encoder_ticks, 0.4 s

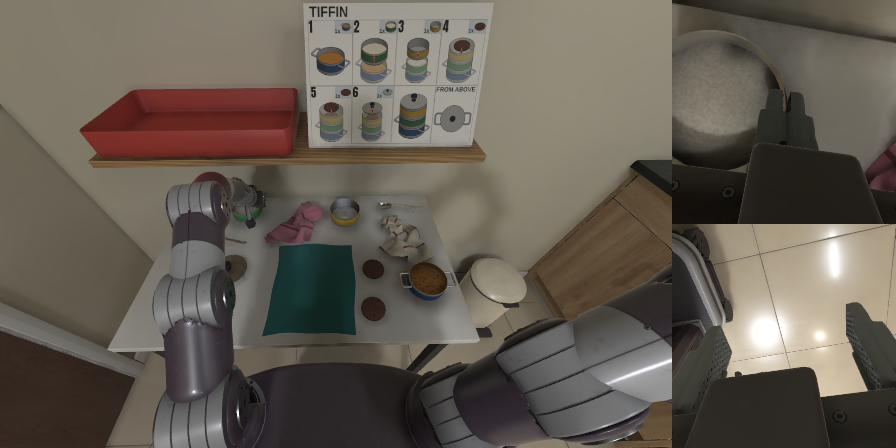R joints 72 19 13 111 0 37 -72, 174 -529 98, 0 0 -100, 0 -100 0, 94. L joints 11 57 3 71 30 14 -38, 703 287 54, 61 0 -79, 0 -100 0, 4. Torso joints 576. Base. Head 0 48. Camera 22 -1 700, 67 0 -74, 0 -100 0
2864,2266,2193,3307,2048,2475,1232,94,2174,2702,2077,2855,2390,2206,1613,4,576,0,0,2048,2047,2594

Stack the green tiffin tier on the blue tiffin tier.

2865,2266,2193,3307,2048,2474,1231,94,2175,2684,2071,2869,2370,2214,1632,0,576,0,0,2048,2047,2594
